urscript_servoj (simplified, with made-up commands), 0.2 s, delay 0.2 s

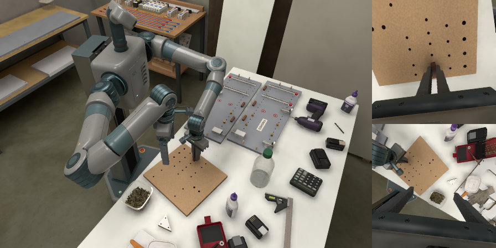R joints 103 71 -71 123 -68 114 -133, 425 -399 1164, 0 0 -100, 18 -98 0, 122. L joints 86 -7 -107 91 85 -74 -19, 476 -166 834, 0 0 -100, -89 47 0, 13. Torso joints 718. Base. Camera 696 -1010 1971, -22 67 -71, 96 29 -2
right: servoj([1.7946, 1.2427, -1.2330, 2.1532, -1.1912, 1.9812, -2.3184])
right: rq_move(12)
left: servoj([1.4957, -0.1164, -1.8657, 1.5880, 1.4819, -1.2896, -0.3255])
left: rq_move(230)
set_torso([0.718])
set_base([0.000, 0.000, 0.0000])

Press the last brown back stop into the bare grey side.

left: servoj([1.5113, -0.1126, -1.8533, 1.6014, 1.4929, -1.3010, -0.3200])
left: rq_move(255)
set_base([0.000, 0.000, -0.0003])
